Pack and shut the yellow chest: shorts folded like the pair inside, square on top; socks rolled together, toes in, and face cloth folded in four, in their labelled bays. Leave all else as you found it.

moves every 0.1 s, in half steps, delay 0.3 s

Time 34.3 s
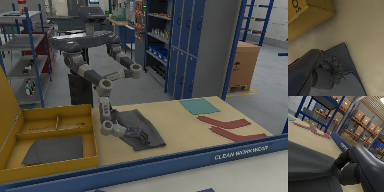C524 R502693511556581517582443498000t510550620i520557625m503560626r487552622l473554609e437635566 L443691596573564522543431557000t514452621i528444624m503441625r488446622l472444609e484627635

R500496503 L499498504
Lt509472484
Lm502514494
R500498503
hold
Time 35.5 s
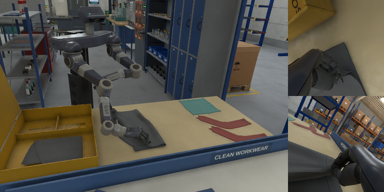C524 R503693511556581517582443498005t513542621i521560624m504564625r487563622l472563610e437634566 L443691596573564522544431557005t513459622i521439624m504436625r487437622l471437610e484627635

Rt499498500i500501500 Lt500502500m500499500
Rm500500501 Li500501500
Lt499499500
Rt500501500m500499500
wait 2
R480492499500500503500t500494500i500506500m500507500r500507500l500507500 L484490497499500507500t500507500i500492500m500493500r500492500l500492500
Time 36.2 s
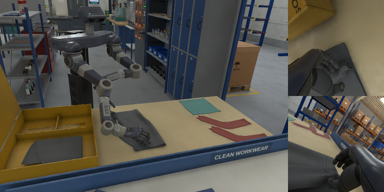C524 R503693511556581517582443498036t515521624i521572626m504572625r487572621l472574610e437634566 L443691596573564522544431557035t515479624i521428625m504428625r487428621l473426610e484627635

R461488493499500507500t500493500i500507500m500508500l500508500 L470478492495500515500
R458480490498500509500t500494500 L471470493491498519500e510492506
R461474490496500510500r500502500 L481464497492496522500
R468468494495498515500 L491456498490496523500
R476460497494498519500e519476511 L497452500489496525500
R481448497493500520500 L499448502489496525500
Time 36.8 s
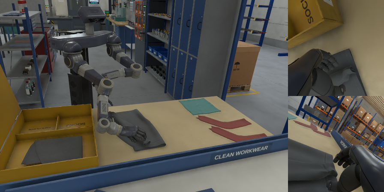C524 R494690508551584515586448498049t515515624i521579626m504579625r487579621l472582610e439633568 L437686594564575520552440561049t515485624i521421625m504421625r487420621l473418610e486625637

R484442497493500520500 L497444503489496525500
R487438499493500520500 L500444503490496523500
R492434501494500519500 L500448503490496521500e525494532
R496438502496500517500 L500452503491496519500
R499446502497500513500 L502458504494496516500
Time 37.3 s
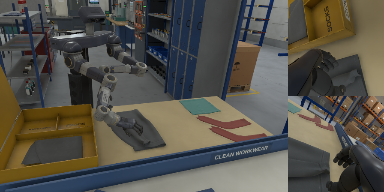C524 R488676507534593510594465501050t515515624i521579626m504580625r487580621l472582610e444627572 L436672594544589514561460568050t515486624i521420625m504421625r487420621l473418610e494626646

R499468502499500507500 L500474503
L499492502499500502500
hold
hold
hold
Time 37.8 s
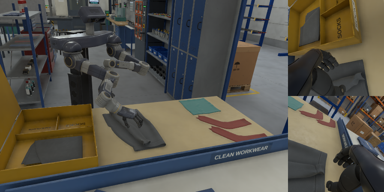C524 R487666507525597508597475502050t515515624i521579626m504580625r487580621l472582610e447622574 L436663594533594510564470571050t515486624i521420625m504421625r487420621l473418610e497625650

hold
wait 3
Re505480497
Re510464495
Re511452496
Re508452494
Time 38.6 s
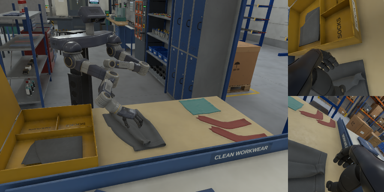C524 R487666506525596508597475502050t515515624i521579626m504580625r487580621l472582610e447620574 L436663594533594510564470571050t515486624i521420625m504421625r487420621l473418610e497625650

R500498503e505452491
Rt500499500i500501500m500501500r500501500l500501499e502450489 L500498503t500502500i500499500m500498500r500499500l500498500
R502498510499504502500t500490500i500510500m500509500r500510500l501506500e506462502 L513498506499498502500t500510500i500490500m500490500r500490500l500493500
R506498521499510504500t500482500i500518500m500517500r500517500l501512498e512482529 L531498511499498504500l500493499
R508500531500514506500t500477499i500523499m500523500r500520500l500516495e514496544 L544496517498498506500
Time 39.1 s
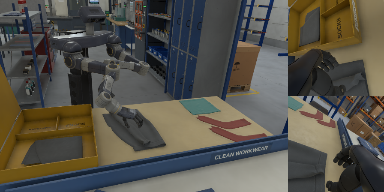C524 R488666507525596508597475502050t515514624i521579626m504580625r487580621l472582609e449607572 L436663594533594510564470571050t515486624i521420625m504420625r487420621l473418610e497625650

R511498533500518506500t500483498i500516498m500517500r500517500l499515493e515494547 L551494521498498506500l500497499
R511500536500520506500e514486552 L558494521499496504500
R511502536500520506500e512474550 L563494523498496506500
R512504535500522506500e511474552 L565494522498496506500
R514508536502522507500e507488556 L568494522498496506500
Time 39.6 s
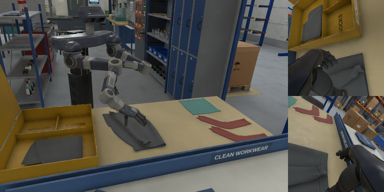C524 R490667514522597505597479488096t515489623i521603625m504605626r487606622l472602604e453603584 L448662598528595509563474573069t515495624i521411625m504411625r487410621l473410609e503627664

R515508534499524507500e504494559 L574492522498496506500
R515512534499524507500 L577494524496496507500
R518514534502526507500 L578494526496496507500
R516516533502526507500 L578494526498496506500
R516518530501526508500 L581494526498496506500
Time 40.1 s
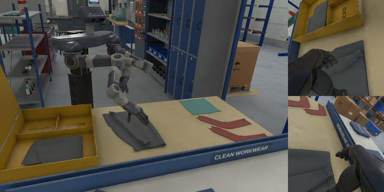C524 R494669523517599502593485467096t515488623i521601626m504606626r487607622l472603603e455599599 L468661603522597507562481576069t515496624i521411625m504411625r487410621l472408608e506630684

R519520527501526508500e496498541 L581494526498496509500e496498547
R520524526501526508500e495500536 L581492526498496509500
R519524524501528508500e496502529 L581492526498496506500
R517526520502526507500e497504521 L580494524498496506500
R518526516500526506500e497508516 L575494523498496506500
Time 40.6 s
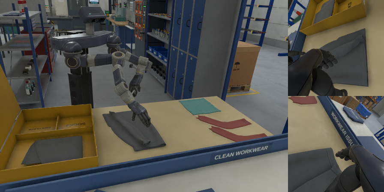C524 R500675530509600500583492444096t515488623i521601626m504606626r487607622l472603603e454599612 L491659610514599505560488579069t515496624i521411625m504411625r487410621l472408608e504631698

R519528514500526506500e498512509 L574494522496496507500e500498506
R519526511500524506500 L571494522498496506500e502494504
R516528509500520506500 L568494519498496506500e504488501
R515528507500518506500 L565494520498496506500
R513536506500512503500 L558494519498496506500
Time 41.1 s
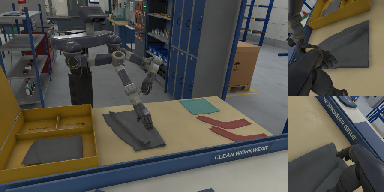C524 R505683535502600499567498426096t515488623i521601626m504606626r487607622l472603603e453601617 L512658616507600502558494582069t515496624i521411625m504411625r487410621l472408608e504630703

R513546506 L554494518499496504500
R510548504 L551494515499496504500
R509548502 L545494512
R504534501 L527496508499500502500
Re502506489
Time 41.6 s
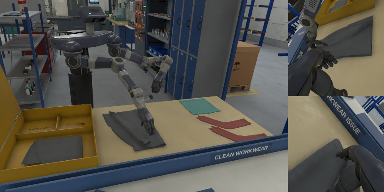C524 R510694537499600499560500420096t515488623i521601626m504606626r487607622l472603603e452612616 L529657621501600500555499584069t515496624i521411625m504411625r487410621l472408608e505627702

R497500500 L499498502
hold
hold
hold
R497498497 L497498497
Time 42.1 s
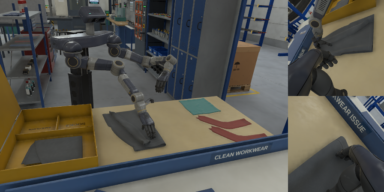C524 R511698537500600499560499420096t515488623i521601626m504606626r487607622l472603603e452615615 L533657623500600500555500584069t515496624i521411625m504411625r487410621l472408608e506626701

R495496496 L495498496
hold
hold
hold
hold
hold
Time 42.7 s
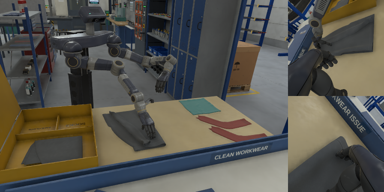C524 R511698537500600499560499420096t515488623i521602625m504606626r487607622l472603603e452615614 L533657622500600500555500584069t515496624i521411625m504411625r487410621l472408608e506626701

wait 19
R491500495
R484500491
R481498489
R481498489
R481498489
R479498487
R479498487
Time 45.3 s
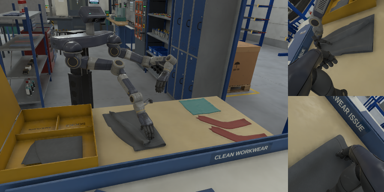C524 R508698535500600499560499420096t515488623i521602625m504606626r487607622l472603603e452614614 L533657622500600500555500584069t515496624i521411625m504411625r487410621l472408608e506626701

R478498486
R476498485e506488484
R473500485
R475500486501500498500
R475498483
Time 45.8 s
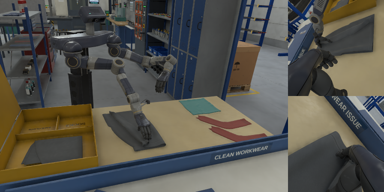C524 R503698531500600499560499420096t515488623i521602625m504606626r487607622l472603603e453611612 L533657622500600500555500584069t515496624i521411625m504411625r487410621l472408608e506626701

R475498483
R472500484
R472500484
R470500482502502501500
R472498484
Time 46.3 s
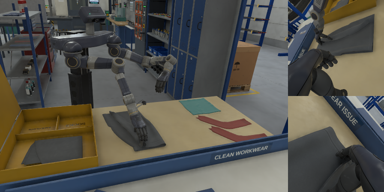C524 R497698527500600500560500420096t515488623i521602625m504606626r487607622l472603603e453610610 L533657622500600500555500584069t515496624i521411625m504411625r487410621l472408608e506626701

R470498482500500500500e502500486
R470500479e502502483
R470500479e502504483
R467500480
R466498478
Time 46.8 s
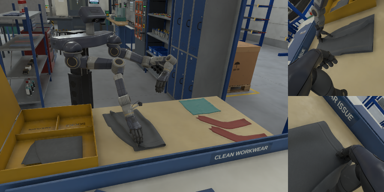C524 R490698523500600500560500420096t515488623i521602625m504606626r487607622l472603603e454610607 L533657622500600500555500584069t515496624i521411625m504411625r487410621l472408608e506626701

R464498477
R464500477
R466500478
R467500480e500504479
R470500482
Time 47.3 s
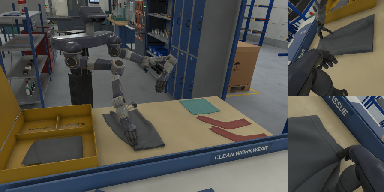C524 R481698517500600500560500420096t515488623i521602625m504606626r487607622l472603603e454613604 L533657622500600500555500584069t515496624i521411625m504411625r487410621l472408608e506626701

R473500485
R478498486
R481498489
R482500493
R485498495
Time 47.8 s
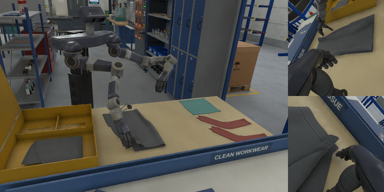C524 R474698512500600500560500420096t515488623i521602625m504606626r487607622l472603603e453614600 L533657622500600500555500584069t515496624i521411625m504411625r487410621l472408608e506626701

R489492498
R490486499
R493480499
R493478499
R492476501
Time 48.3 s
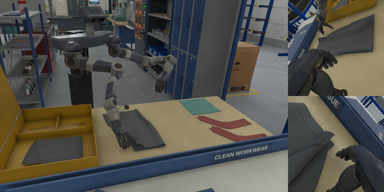C524 R470697510500600500560500420096t515488623i521603625m504606626r487607622l472603603e453615600 L533657622500600500555500584069t515496624i521411625m504411625r487410621l472408608e506626701

R493474502e504478498
R493472502
R493474502
R495474503
R497478503
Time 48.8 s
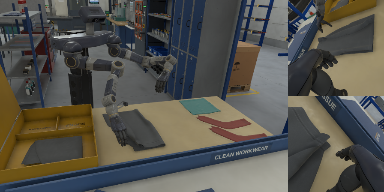C524 R469691510500600500560500420096t515488623i521603625m504606626r487607622l472603603e454610600 L533657622500600500555500584069t515496624i521411625m504411625r487410621l472408608e506626701

R497486500
hold
R497500500
hold
hold
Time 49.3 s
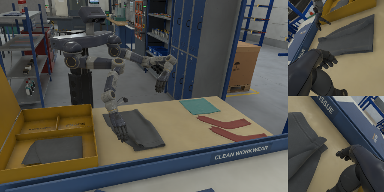C524 R468685511500600500560500420096t515488623i521603625m504606626r487607622l472603603e454608601 L533657622500600500555500584069t515496624i521411625m504411625r487410621l472408608e506626701

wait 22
R501496517
R505492534
R509490545500502500500e497486540
R508490549e496482544
R509492553500502500500e494482550 L497500500
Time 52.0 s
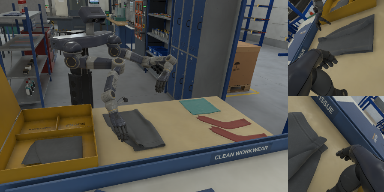C524 R469685513500600500560500420096t515488623i521604625m504606626r487607622l472603603e454607605 L533657622500600500555500584069t515496624i521411625m504411625r487410621l472408608e506626701

R512496556500502500500e491484550
R515496558501502498500e489478549
R514496560501504498500
R516496564
R517496565500502500500
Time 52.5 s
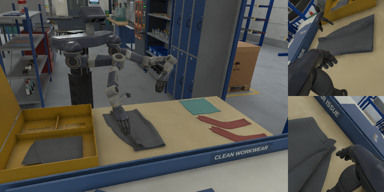C524 R473683527500600500558500419096t515488623i521604625m504606626r487607622l472603603e452602619 L533657622500600500555500584069t515496624i521411625m504411625r487410621l472408608e506626701

R519498567
R520500568500502500500e480464538
R524502573500504500500e478458534
R528504577e477464533
R530506579e472490542
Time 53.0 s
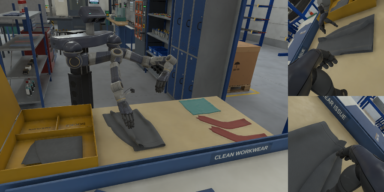C524 R478683545501600500556500417096t515488623i521604625m504606626r487607622l472603603e446595634 L533657622500600500555500584069t515496624i521411625m504411625r487410621l472408608e506626701

R528510575500502500500e468512549
R523514565
R521514555
R516516543502504501500
R511518530
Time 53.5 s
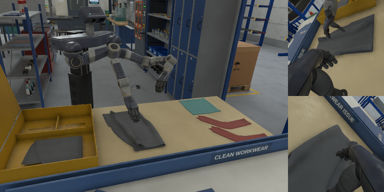C524 R487685566500600500554499416096t515488623i521604625m504606626r487607622l472603603e438593646 L533657622500600500555500584069t515496624i521411625m504411625r487410621l472408608e506626701

R506526518
R504536511
R502544507e507528492
R499544504e505528491 Le502492501
R499526502
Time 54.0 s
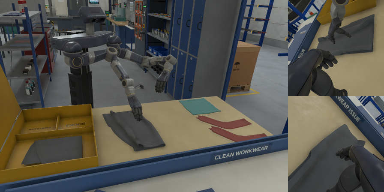C524 R490691576499600500553500415096t515488623i521604625m504606626r487607622l472603603e434603651 L533657622500600500555500584069t515496624i521411625m504411625r487410621l472408608e506626701

hold
R496500499
hold
hold
R491498495
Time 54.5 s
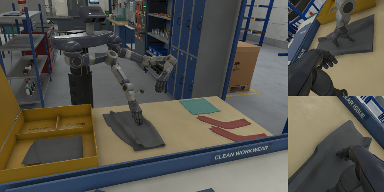C524 R491698577500600500553500415096t515488623i521604625m504606626r487607622l472603603e435607650 L533657622500600500555500584069t515496624i521411625m504411625r487410621l472408608e506625701

R487498491
R484498488
R482500490
R482500490
R481498489
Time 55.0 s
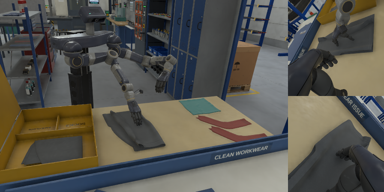C524 R489698575500600500553500415096t515488623i521604625m504606626r487607622l472603603e435605650 L533657622500600500555500584069t515496624i521411625m504411625r487410621l472408608e506625701

R479498487
R481498486e505498494
R479500487e499508502
R478500486e496512505
R478500486
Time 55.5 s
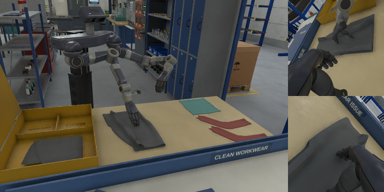C524 R485698572500600500553500415096t515488623i521604625m504606626r487607622l472603603e437602648 L533657622500600500555500584069t515496624i521411625m504411625r487410621l472408608e506625701

R476500485
R476498485
R476498485
R476500485
R476500485
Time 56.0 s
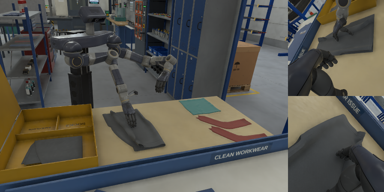C524 R479698568500600500553500415096t515488623i521604625m504606626r487607622l472603603e436606649 L533657622500600500555500584069t515496624i521411625m504411625r487410621l472408608e506625701

R475498483500500497500
R473498482
R473500482
R473500485
R472500484e498518496
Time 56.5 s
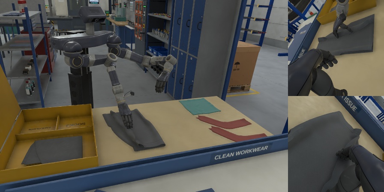C524 R473698564501600500553500415096t515488623i521604625m504606626r487607622l472603603e433614651 L533657622500600500555500584069t515496624i521411625m504411625r487410621l472408608e506625701

R470500479
R469500478
R466498478
R464498477
R464500477
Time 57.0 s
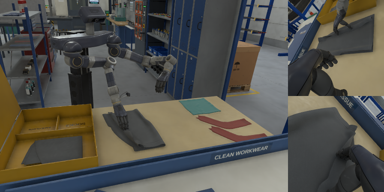C524 R466698559501600500553500415096t515488623i521604625m504606626r487607622l472603603e431620650 L533657622500600500555500584069t515496624i521411625m504411625r487410621l472408608e506625701

R464500477
R464500477
R464500477
R466500478
R469500481
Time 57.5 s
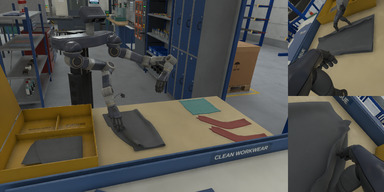C524 R457698553501600500553500415096t515488623i521604625m504606626r487607622l472603603e429629648 L533657622500600500555500584069t515496624i521411625m504411625r487410621l472408608e506625701

R470500482
R472500484
R475500483
R478500486e506510487
R482500490
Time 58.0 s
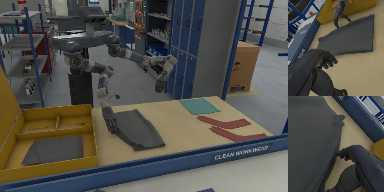C524 R449698548501600500553500415096t515488623i521604625m504606626r487607622l472603603e428636644 L533657622500600500555500584069t515496624i521411625m504411625r487410621l472408608e506625701

R487500494
R490500494
R493498496
R497496497
R498492499
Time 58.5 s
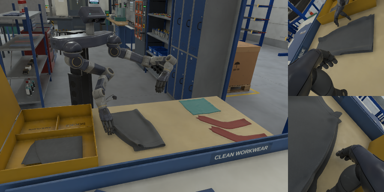C524 R445698545501600500553500415096t515488623i521604625m504606626r487607622l472603603e428638642 L533657622500600500555500584069t515496624i521411625m504411625r487410621l472408608e506625701

R497488500
R497482500
R497478500
R497476500
R500476500500500500500
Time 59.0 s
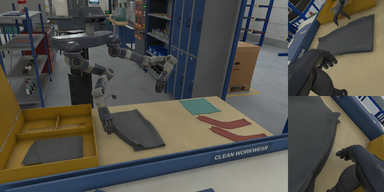C524 R445696545501600500553500415096t515488623i521604625m504606626r487607622l472603603e429637642 L533657622500600500555500584069t515496624i521411625m504411625r487410621l472408608e506625701

R500474500
R500472500
R500474500
R500476500
R500478500
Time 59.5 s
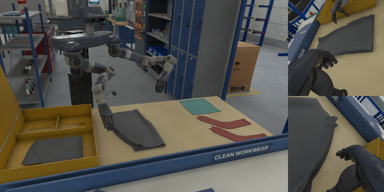C524 R445689545501600500553500415096t515488623i521604625m504606626r487607622l472603603e431634642 L533657622500600500555500584069t515496624i521411625m504411625r487410621l472408608e506625701

R500480500
R497488500
R497494500
hold
hold
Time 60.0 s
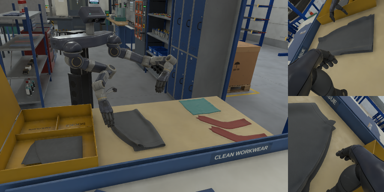C524 R445684545501600500553500415096t515488623i521604625m504606626r487607622l472603603e432632643 L533657622500600500555500584069t515496624i521411625m504411625r487410621l472408608e506625701

hold
hold
R498502499
hold
hold
R497500500
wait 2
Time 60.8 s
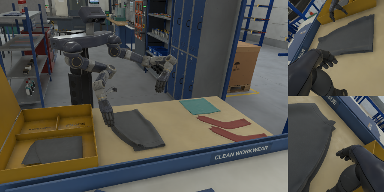C524 R446684545501600500553500415096t515488623i521604625m504606626r487607622l472603603e432632642 L533657622500600500555500584069t515496624i521411625m504411625r487410621l472408608e506625701

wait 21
R502490504 L479500487t500503500i500497500m500497500r500497500l500498499
R506480508500502500500 L461502474t500512500i500489500m500488500r500488500l500492496
R511472509500504500500 L449504467t500516499i500487500m500483500r500484500l501492496
R512468511500504500500e509460514 L443504461
R514468512500504500500 L440504459i500495499l499494497
R514468512500504500500 L443504461m500499500l499494497
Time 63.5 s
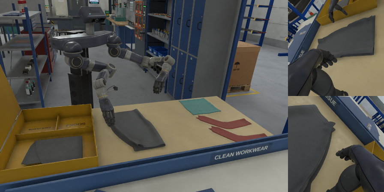C524 R447680547500600500551500414096t515488623i521604625m504606626r487607622l472603603e433628644 L526657618500600500555500584092t515507624i521399625m504399625r487399622l473405607e506627700

R512472511 L448506465l498494497e499506489
R511478509500502500500 L456504472l499494497
R503486505 L475500483l499495497
hold
R497500500
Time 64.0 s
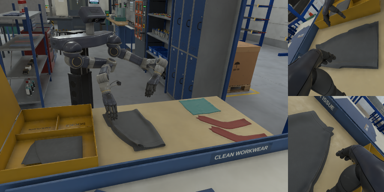C524 R451672550500600500549500413096t515488623i521604625m504606626r487607622l472603603e433619648 L512659608500600500555500584096t515512623i521395624m504394625r487394621l473399604e505630697

L497498500
hold
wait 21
Re491526498
Re477562496
Re467582490
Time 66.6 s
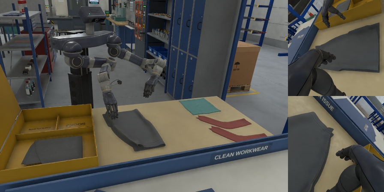C524 R452672550500600500549500413096t515488623i521604625m504606626r487607622l472603603e433619649 L511659607500600500555500584096t515512623i521395624m504394625r487394621l473399604e505630697

Re465584483
Re462580477
Re461578472
Re459574465
Re459570459
